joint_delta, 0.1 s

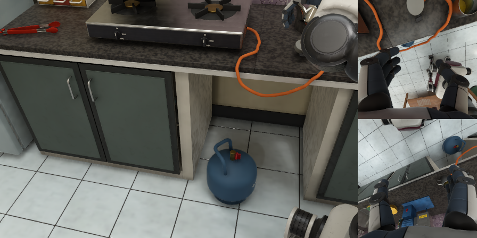R joints 148 -5 53 88 -29 -67 -30, 455 68 1122, 0 0 -100, 0 100 0, 126, tips 0 -75 145, 23 74 147, 0 74 147, -23 74 147. L joints 147 -7 -35 111 45 -38 29, 494 415 1009, 14 5 -99, 0 -100 -5, 78, tips 0 50 146, 23 -46 147, 0 -46 147, -23 -46 147. Torso joints 209. Camera -555 130 1527, 59 46 -66, 58 -81 -6

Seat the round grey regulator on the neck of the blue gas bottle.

R499500500499500499500500 L445518526440528536504491t500498500i500499500m500499500r500499500
